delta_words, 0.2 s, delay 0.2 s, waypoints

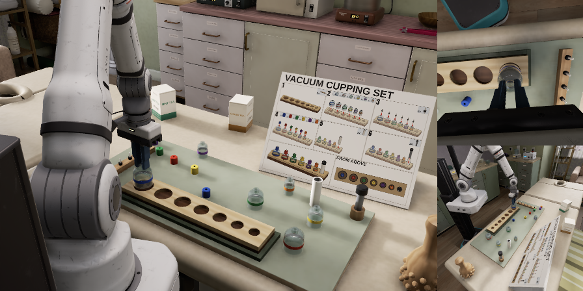R -197 582 955, 0 100 0, -83 0 55, 14. Base. Camera 698, 0 48 88, 100 -1 0

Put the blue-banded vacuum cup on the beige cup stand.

R down 10 away 1 tipright 1 close 5 B500500500
